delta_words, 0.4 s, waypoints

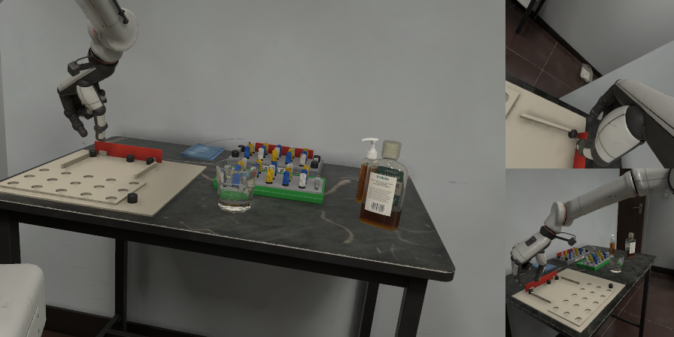R -378 259 1122, 15 96 26, -87 0 49, 20, tips 21 37 177, 22 95 178, 9 62 105, -14 57 94, -31 55 85. Base. Camera 1078, 2 27 96, 100 -9 0

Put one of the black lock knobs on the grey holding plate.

R left 1 down 7 tipaway 0 open 1t500500500i500501500m500500500r500500500l500500500 B500500500
